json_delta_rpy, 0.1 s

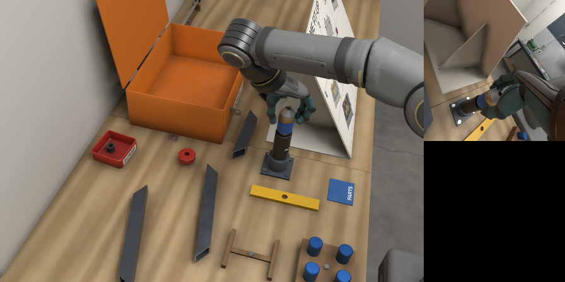R 412 -240 1006, 0 0 -100, -91 -42 0, 38, tips 12 14 104, 20 65 105, 6 65 105. Base. Camera 388 436 1608, 17 -68 -71, -96 -27 3

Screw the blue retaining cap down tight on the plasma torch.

{"arm": {"position": {"x": -0.4, "y": -0.2, "z": -0.2}, "rotation": {"roll": 0.1, "pitch": 0.0, "yaw": 11.2}, "grip": 0.48}}
